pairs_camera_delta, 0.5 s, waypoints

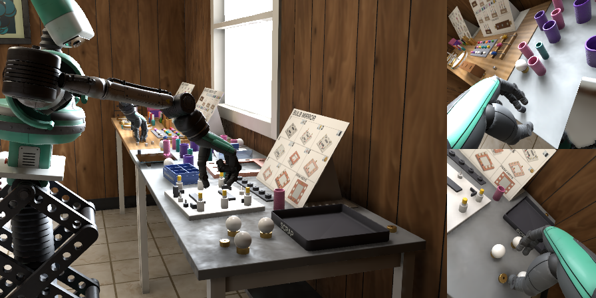R -15 80 1210, 0 98 19, 90 -9 44, 43, tips 15 18 124, 24 76 126, 6 76 125, -10 40 66, -21 39 60. L -384 -50 2252, 2 98 18, -34 17 -92, 31, tips 15 -24 124, 24 -69 126, 6 -69 125, -10 -40 66, -21 -39 59. Base. Camera 1222, -1 -98 -19

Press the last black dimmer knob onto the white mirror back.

R: position x=+0 y=+0 z=+0 grip=-1 thumb thumb_x=+0 thumb_y=+0 thumb_z=+0 index index_x=+0 index_y=+0 index_z=+0 middle middle_x=+0 middle_y=+0 middle_z=+0 ring ring_x=+0 ring_y=+0 ring_z=-1 little little_x=+0 little_y=+0 little_z=+0 | L: position x=-20 y=+30 z=+64 rotation rx=+0.4 ry=-6.7 rz=-1.1 grip=-1 thumb thumb_x=+0 thumb_y=+0 thumb_z=+0 middle middle_x=+0 middle_y=+1 middle_z=+0 ring ring_x=+0 ring_y=+0 ring_z=-1 little little_x=+0 little_y=+0 little_z=+0 | base forward=+0 left=+0 turn_left=+0.0
